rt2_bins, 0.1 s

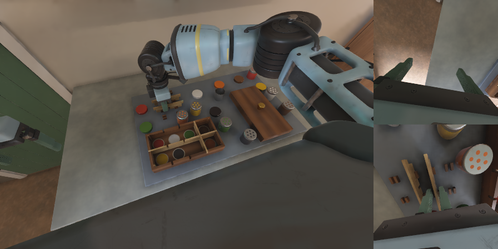R 568 -50 37, 0 -1 -100, -100 0 0, 18. L 455 337 119, -1 0 -100, 0 -100 0, 110. Base. Head -19 58. Camera 201 -22 465, 50 -17 -85, -32 -95 0

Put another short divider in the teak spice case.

0 128 128 128 128 128 128 250 128 128 128 128 128 128 0 128 128 128 128 128
